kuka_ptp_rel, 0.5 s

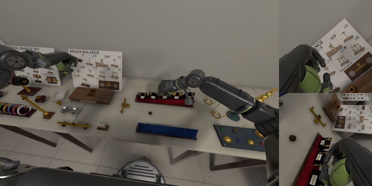R joints 69 44 -70 104 82 -57 -37, 506 -91 114, 33 -1 -94, 7 100 1, 0, tips 17 35 107, 19 52 108, 6 44 67, -10 41 60, -21 41 54. L joints 19 80 2 109 78 -55 11, 503 412 270, 37 -7 -93, -91 17 -37, 6, tips 18 -32 106, 18 -63 108, 6 -43 74, -10 -40 66, -22 -40 59. Torso joints 445. Base. Camera 102 10 553, 68 7 -73, 11 -99 0

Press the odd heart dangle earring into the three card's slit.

R: PTP_REL {A1 -0.53, A2 -8.48, A3 -1.49, A4 -10.65, A5 -2.86, A6 1.63, A7 -1.87}
R: GRIP(0.1)
L: PTP_REL {A1 -0.11, A2 0.09, A3 0.15, A4 0.21, A5 -0.06, A6 -0.03, A7 0.21}
L: GRIP(6.2)
